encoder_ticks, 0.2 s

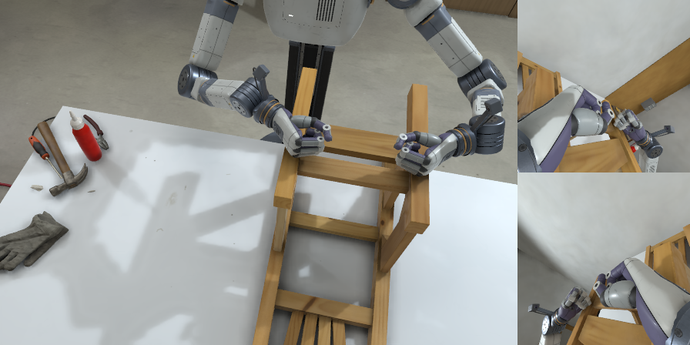R joints 40 14 -38 105 56 -37 79, 558 112 1191, -11 99 -2, 99 11 -2, 0, tips 34 65 102, 21 42 64, 5 40 64, -10 37 58, -22 37 54. L joints 24 52 -9 100 125 -50 31, 548 226 1190, -12 -99 -2, -99 12 2, 0, tips 34 -65 102, 20 -42 64, 5 -40 64, -10 -38 58, -22 -37 54. Torso joints 753. Base. Camera 1133 70 1887, -54 -12 -83, -22 98 0
2506,2208,1619,3242,2680,1624,2944,0,34,65,102,21,42,64,5,40,64,-10,37,58,-22,37,54,2322,2643,1942,3186,3472,1480,2403,0,34,-65,102,20,-42,64,5,-40,64,-10,-38,58,-22,-37,54,753,0,0,2048

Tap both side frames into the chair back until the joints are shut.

2560,2189,1646,3265,2655,1547,3014,0,35,66,102,21,42,64,5,40,64,-10,37,58,-22,37,54,2399,2674,1922,3203,3461,1484,2494,0,34,-65,102,20,-42,64,5,-40,65,-10,-38,59,-22,-37,55,753,0,0,2048
